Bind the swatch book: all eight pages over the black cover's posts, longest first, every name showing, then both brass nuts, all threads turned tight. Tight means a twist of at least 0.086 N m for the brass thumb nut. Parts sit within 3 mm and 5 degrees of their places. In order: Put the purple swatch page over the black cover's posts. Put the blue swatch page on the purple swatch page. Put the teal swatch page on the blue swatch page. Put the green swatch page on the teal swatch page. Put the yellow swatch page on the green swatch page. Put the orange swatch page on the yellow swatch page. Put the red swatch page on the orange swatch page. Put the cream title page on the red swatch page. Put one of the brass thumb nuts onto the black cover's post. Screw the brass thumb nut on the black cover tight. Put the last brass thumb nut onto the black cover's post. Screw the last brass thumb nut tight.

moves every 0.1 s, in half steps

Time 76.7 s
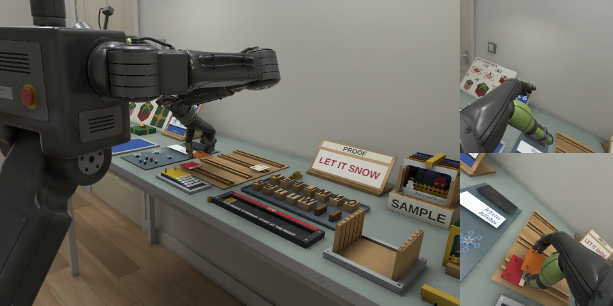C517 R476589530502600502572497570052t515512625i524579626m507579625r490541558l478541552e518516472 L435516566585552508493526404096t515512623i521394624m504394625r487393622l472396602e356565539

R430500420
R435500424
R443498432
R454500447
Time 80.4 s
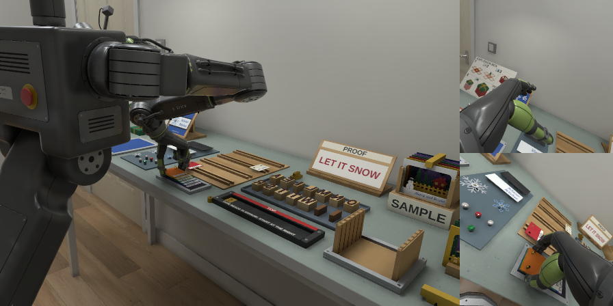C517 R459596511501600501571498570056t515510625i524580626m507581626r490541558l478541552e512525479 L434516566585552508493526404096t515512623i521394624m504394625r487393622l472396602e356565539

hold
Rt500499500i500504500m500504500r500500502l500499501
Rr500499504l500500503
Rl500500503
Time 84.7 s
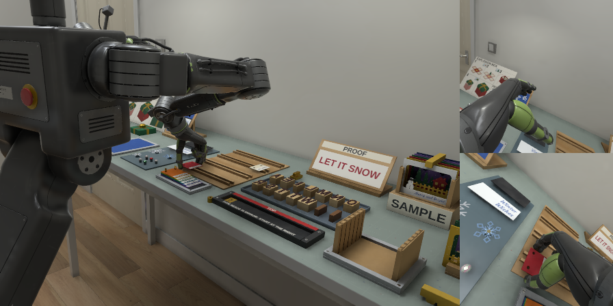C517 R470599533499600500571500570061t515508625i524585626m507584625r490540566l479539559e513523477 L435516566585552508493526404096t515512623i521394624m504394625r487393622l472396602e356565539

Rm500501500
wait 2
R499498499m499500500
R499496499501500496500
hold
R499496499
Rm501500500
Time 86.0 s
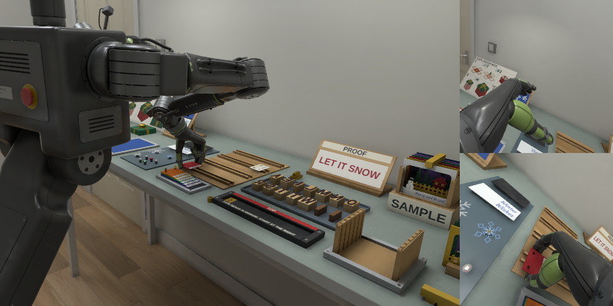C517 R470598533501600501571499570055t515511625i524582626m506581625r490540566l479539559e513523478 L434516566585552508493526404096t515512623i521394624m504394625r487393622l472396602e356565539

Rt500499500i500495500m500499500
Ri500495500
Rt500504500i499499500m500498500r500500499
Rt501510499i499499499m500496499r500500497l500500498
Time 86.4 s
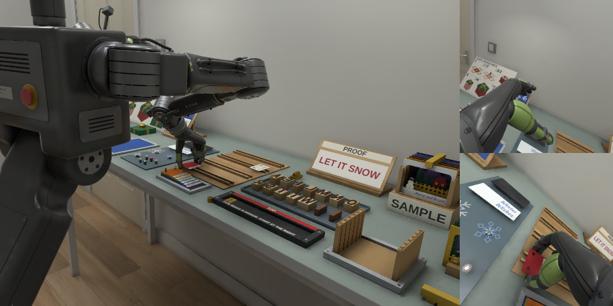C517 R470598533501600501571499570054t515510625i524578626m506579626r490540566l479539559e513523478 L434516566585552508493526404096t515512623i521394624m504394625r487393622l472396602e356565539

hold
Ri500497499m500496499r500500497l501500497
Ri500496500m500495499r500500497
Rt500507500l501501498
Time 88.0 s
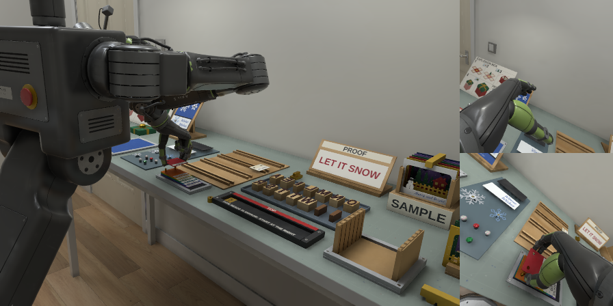C517 R460589513500600501572499570052t515512625i524579625m506579625r490542558l478541553e513520478 L434516566585552508493526404096t515512623i521394624m504394625r487393622l472396602e356565539

R491506480
R496508490
R499508496
R500508497
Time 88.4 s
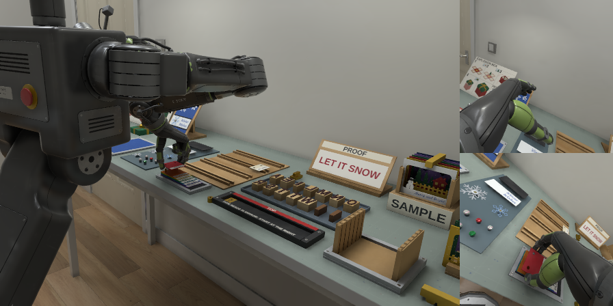C517 R459591512500600501572499570052t515512625i524579625m506579625r490542558l478541553e512522479 L435516566585552508493526404096t515512623i521394624m504394625r487393622l472396602e356565539

Rt499508499r500501500
hold
hold
hold
hold
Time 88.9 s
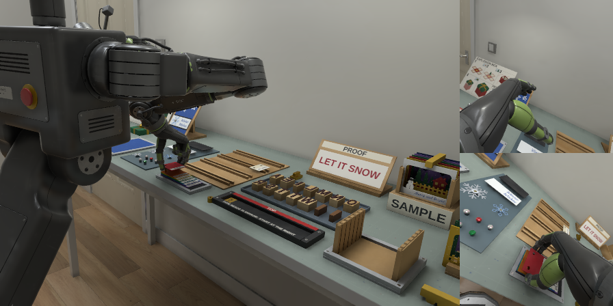C517 R459592511500600501572499570052t514512624i524579625m506579625r490542558l478541553e512522479 L434516566585552508493526404096t515512623i521394624m504394625r487393622l472396602e356565539

hold
R501498499501500499500
hold
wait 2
R499502499
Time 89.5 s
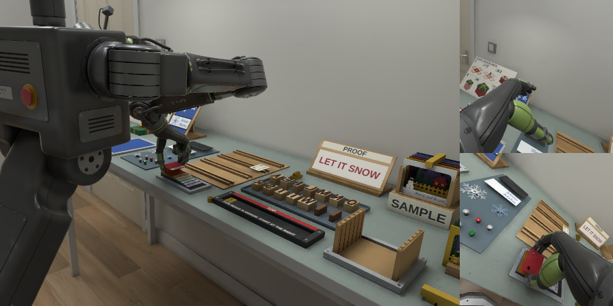C517 R459592512501600502572498570052t514512624i524579625m506579625r490542558l478541553e512522479 L434516566585552508493526404096t515512623i521394624m504394625r487393622l472396602e356565539

R499506501
R500506500
R500506500
R500506497
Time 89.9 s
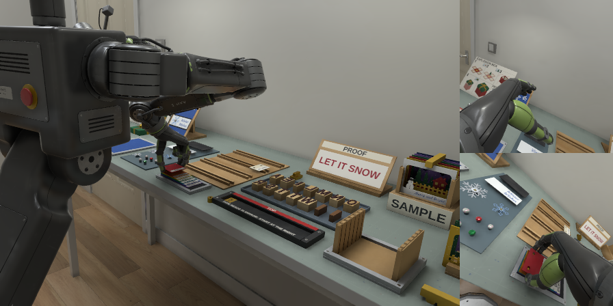C517 R459594512501600502572498570052t514512624i524579625m506579625r490542558l478541553e511523479 L434516566585552508493526404096t515512623i521394624m504394625r487393622l472396602e356565539

R500506497t501508500
R500506497
R500508497
R500506497
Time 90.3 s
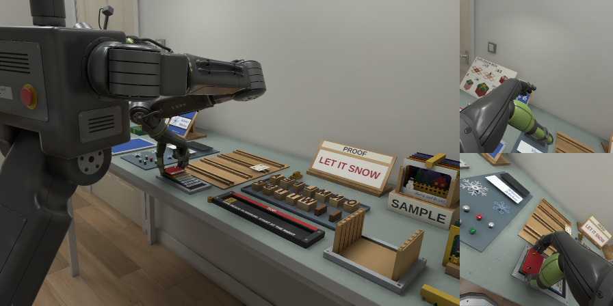C517 R459596512501600501572498570052t515512625i524579625m506579625r490542558l478541553e511524479 L434516566585552508493526404096t515512623i521394624m504394625r487393622l472396602e356565539

hold
hold
Rt501507500i500497500m500496500
Rt500503500i500499500m500498500
Rt500499500i500501500m500501500
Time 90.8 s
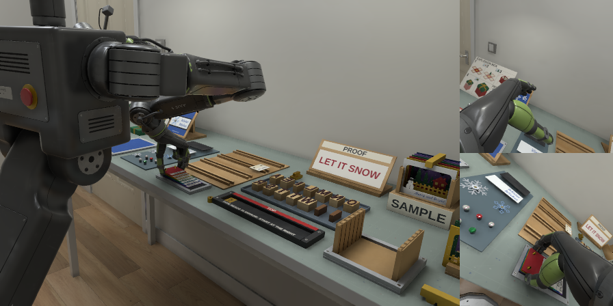C517 R459596512501600502572498570053t515512625i524579625m506579626r490542558l478541553e511525479 L434516566585552508493526404096t515512623i521394624m504394625r487393622l472396602e356565539

Rt500497500i500503500m500503500
Rt500496500i500504500m500504500
hold
Rt500499500i500503500m500503500r500499502l500499502
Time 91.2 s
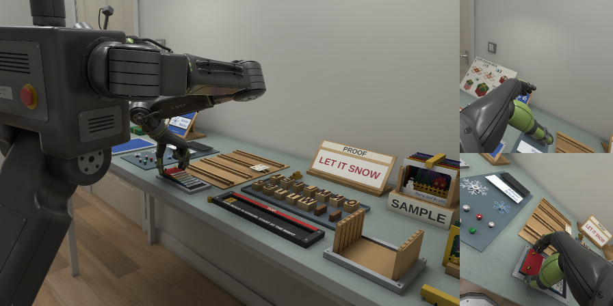C517 R459596512501600502572498570060t515508625i524583625m506583626r490542558l478541553e511525479 L434516566585552508493526404096t515512623i521394624m504394625r487393622l472396602e356565539

R501488499t500501500r500498504l501498503
R501474499r500499503l500499505
R514466503
R534464508r500500502l500500503
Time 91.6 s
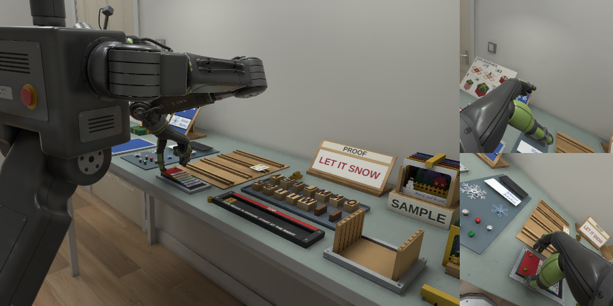C517 R460591513501600502572498570061t515508625i524585625m506584626r490541561l478539557e512522478 L434516566585552508493526404096t515512623i521394624m504394625r487393622l472396602e356565539

R561474515
R586490521r500500502
R599500525r500500502l501500501
R601502526
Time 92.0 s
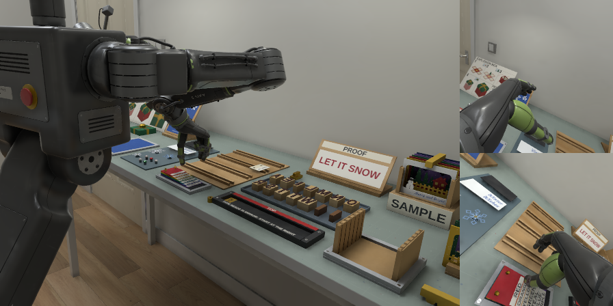C517 R474588516501600501572498570061t515509625i524585625m506585626r490541563l478539559e523516466 L434516566585552508493526404096t515512623i521394624m504394625r487393622l472396602e356565539

R599500528r500500502
R599500528500500500500
R599500528
R599500528r500499501
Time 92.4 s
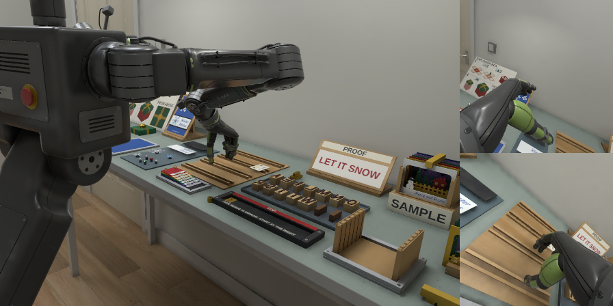C517 R499589524501600501572499570061t515509625i524585625m506585626r490541565l479539559e530514453 L435516566585552508493526404096t515512623i521394624m504394625r487393622l472396602e356565539

R598500526
R598500526
R589500524
R578500521
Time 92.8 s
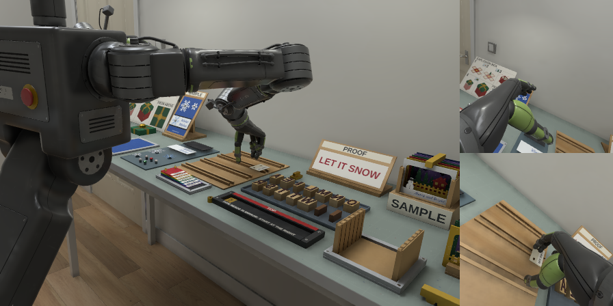C517 R517590529501600501572499570061t515509625i524585625m506585626r490540566l479539559e532513447 L435516566585552508493526404096t515512623i521394624m504394625r487393622l472396602e356565539

R555508515
R533516510
R513518504
R503514500
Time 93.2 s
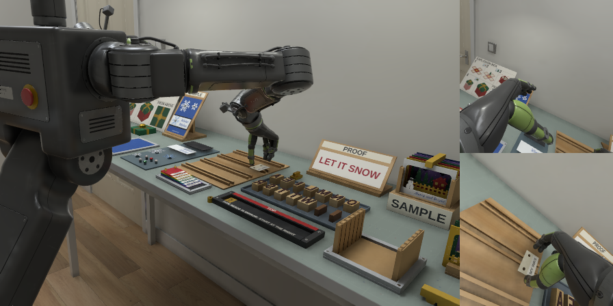C517 R528593532501600501572499570061t515509625i524585625m506585626r490540566l479539559e532515446 L435516566585552508493526404096t515512623i521394624m504394625r487393622l472396602e356565539

R499510499
R499506499
hold
R499500499
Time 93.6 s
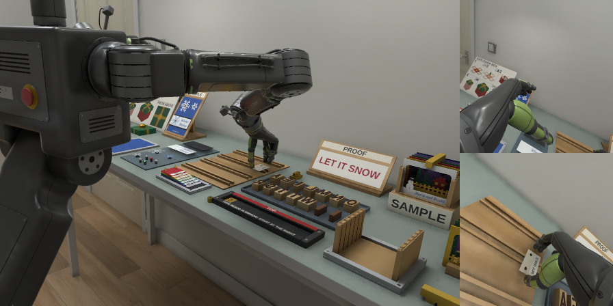C517 R528595532501600501572499570061t515509625i524585625m506585626r490540566l479539559e532516447 L435516566585552508493526404096t515512623i521394624m504394625r487393622l472396602e356565539

hold
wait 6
R499498499
R497504500
R497508500
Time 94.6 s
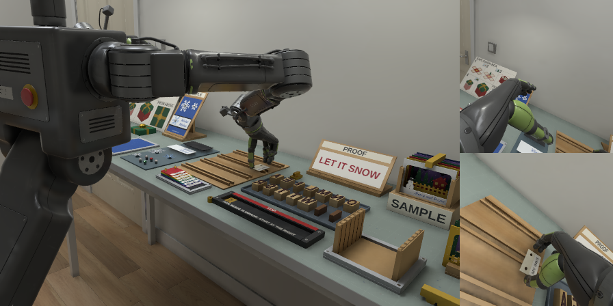C517 R528595532501600501572499570061t515509625i524585625m506585626r490540566l479539559e532517447 L435516566585552508493526404096t515512623i521394624m504394625r487393622l472396602e356565539

R497508500
R499508499
R499506499
R499504499
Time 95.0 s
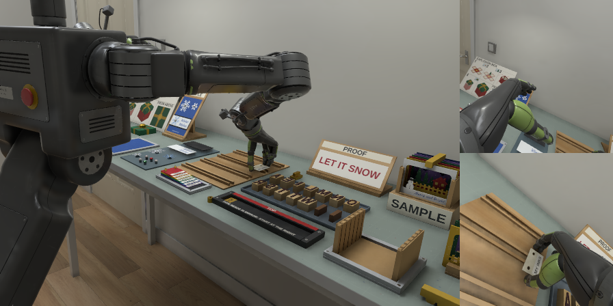C517 R528598532501600501572499570061t515509625i524585625m506585626r490540566l479539559e532518448 L435516566585552508493526404096t515512623i521394624m504394625r487393622l472396602e356565539

hold
R499502499
R499502499
R499502499
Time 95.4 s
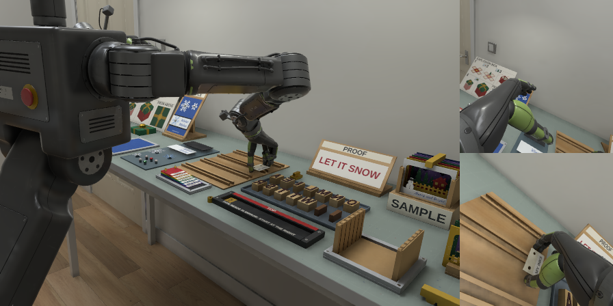C517 R528599533501600501572498570061t515509625i524585625m506585626r490540566l479539559e532518448 L435516566585552508493526404096t515512623i521394624m504394625r487393622l472396602e356565539

R499502499
R499498499
Rt501501500
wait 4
R499496499
R500494497501498501500
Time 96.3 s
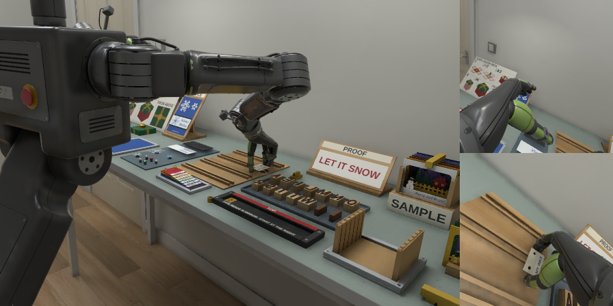C517 R528598533501600501572499570061t515509625i524585625m506585626r490540566l479539559e532518448 L435516566585552508493526404096t515512623i521394624m504394625r487393622l472396602e356565539

hold
hold
hold
Rt500504500i500495500m500495500
hold
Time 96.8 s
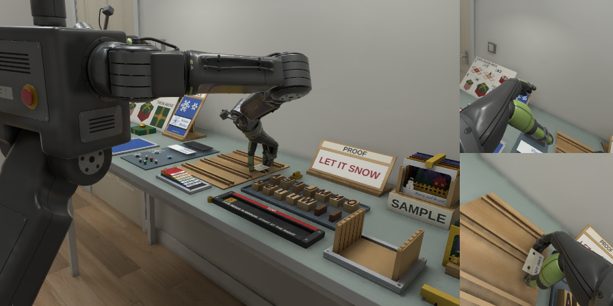C517 R528598532500600502571499570059t515510625i524584625m506584626r490540566l479539559e532518447 L435516566585552508493526404096t515512623i521394624m504394625r487393622l472396602e356565539

Rt500504500i500495500m500495500
Rt500499500i500495500m500494500
Rt500501500i500499500m500499500
Rt500506499i499498499m500498499r500501498l500500499
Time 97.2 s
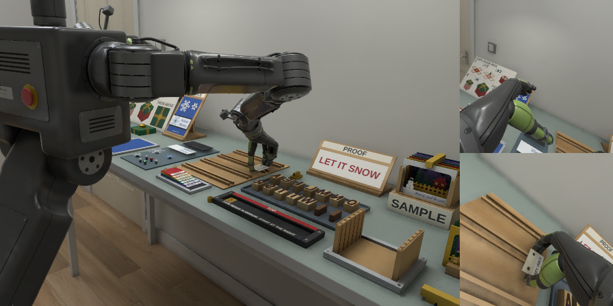C517 R528598532500600502571499570054t515510625i524579626m506578626r490540566l479539559e532518447 L435516566585552508493526404096t515512623i521394624m504394625r487393622l472396602e356565539

Rt500510499i499499500r500500497l500500497
Ri500497500m500497499
Ri500496500m500495499r500500497l501500497
Rr500500497
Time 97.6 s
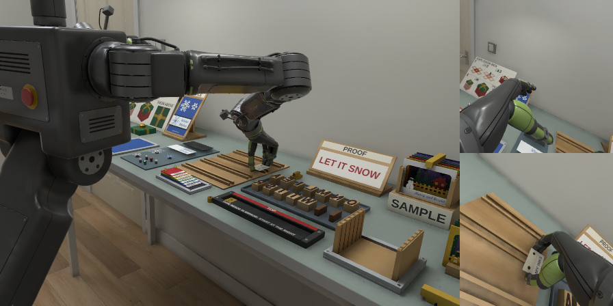C517 R528598532500600502571499570052t515513624i524580626m507580625r491540563l479539556e532518447 L435516566585552508493526404096t515512623i521394624m504394625r487393622l472396602e356565539

Rl500501498
R499496499r500500497l500500498
R499484499
R496470499500500497500r499501498l500501498
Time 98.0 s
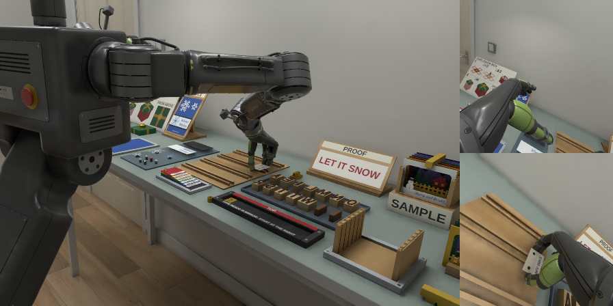C517 R528597532500600502571499570052t515512624i524580625m507580625r491540559l479539554e532518447 L435516566585552508493526404096t515512623i521394624m504394625r487393622l472396602e356565539

R483458494
R465456487
R436468479r500501499
R411488474
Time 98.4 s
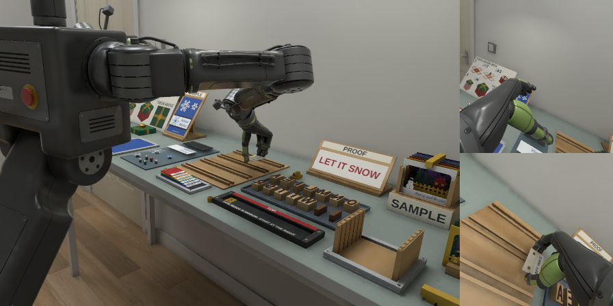C517 R521589530501600502571498570052t515512624i524580625m507580625r490541558l479541553e533514446 L435516566585552508493526404096t515512623i521394624m504394625r487393622l472396602e356565539

R399498471
R398500469
R401498469
R401500469
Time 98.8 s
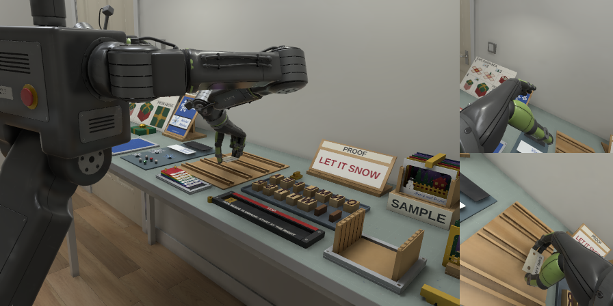C517 R499589524502600502571498570052t515512624i524580625m507580625r490541558l479541552e530515452 L435516566585552508493526404096t515512623i521394624m504394625r487393622l472396602e356565539

R398500469e471506558
R401498469
R401498469
R404500469
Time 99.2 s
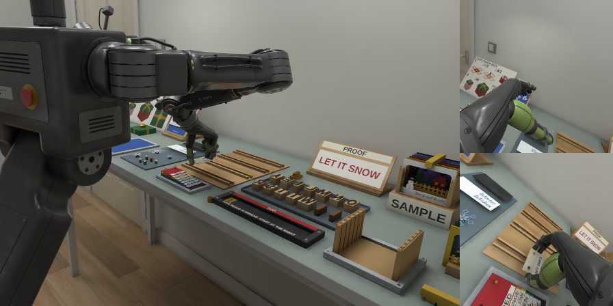C517 R478589517501600502571498570052t515512624i524580625m507580625r490541558l479541552e523518465 L435516566585552508493526404096t515512623i521394624m504394625r487393622l472396602e356565539

R412498472
R425500476
R445500482
R463502489e470500530
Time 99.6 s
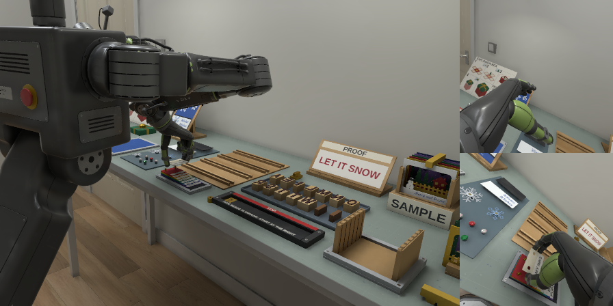C517 R461590513501600502571498570052t515512624i524580625m507579625r490541558l479541552e514522477 L434516566585552508493526404096t515512623i521394624m504394625r487393622l472396602e356565539

R482506493e480488520
R493510496e487486513
R499510496e494492506
R500506497e499500501
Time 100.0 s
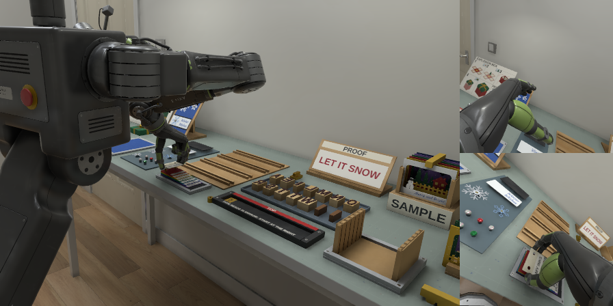C517 R458592512501600502571498570052t515512624i524580625m507579625r490541558l479541552e510519480 L434516566585552508493526404096t515512623i521394624m504394625r487393622l472396602e356565539

R501502499
hold
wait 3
Rt501507500r500501499
hold
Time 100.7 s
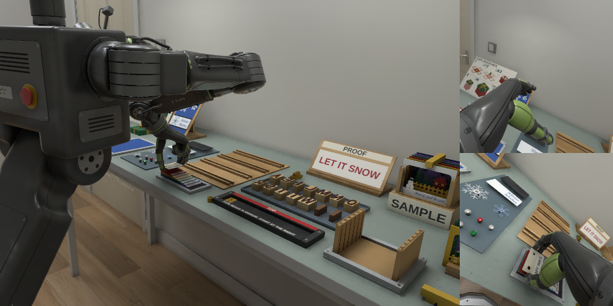C517 R458592512501600502571498570052t515512624i524580625m507579625r490542558l479541552e510520480 L434516566585552508493526404096t515512623i521394624m504394625r487393622l472396602e356565539

hold
hold
R500500497
R500502497501500501500
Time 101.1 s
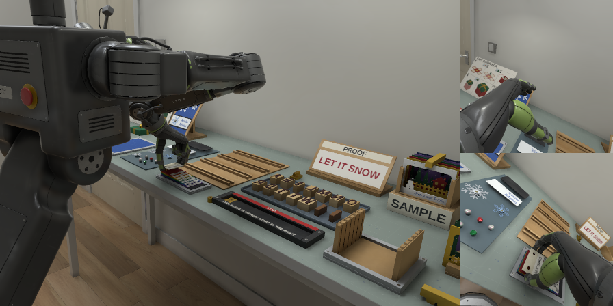C517 R458592512501600502571498570052t516512625i524579625m507579625r490542557l479541552e510520480 L434516566585552508493526404096t515512623i521394624m504394625r487393622l472396602e356565539

R500504497
R500504497
R500504497
R500506497
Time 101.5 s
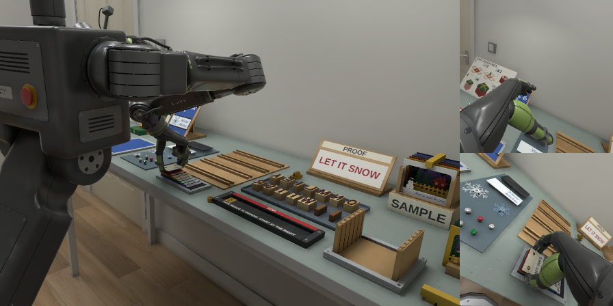C517 R458594512501600502571498570052t516512625i524579625m507579625r490542557l479541552e511521480 L434516566585552508493526404096t515512623i521394624m504394625r487393622l472396602e356565539

R501506499
R501506499
R500504497
R500502497
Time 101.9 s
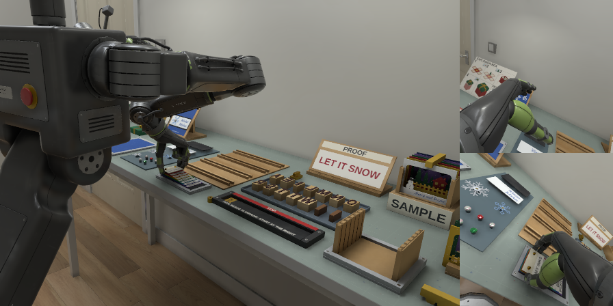C517 R458595512500600502571498570052t516512625i524579625m507579625r490542557l479541552e510522480 L435516566585552508493526404096t515512623i521394624m504394625r487393622l472396602e356565539

hold
hold
Rt500506500i500497500m499497500
Rt500502500i500499500m500499500
Rt500499500i500501500m500501500
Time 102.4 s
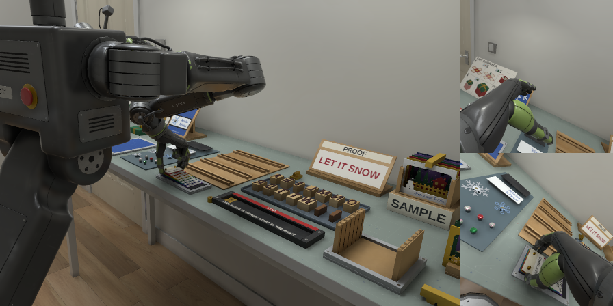C517 R459595512501600502571498570053t515511625i524580626m506579625r490542557l479541552e510522480 L434516566585552508493526404096t515512623i521394624m504394625r487393622l472396602e356565539

Rt500497500i500503500m500503500
Rt500497500i500504500m500504500
hold
R500496497t500499500i500502500m500502500r500499502l500499502
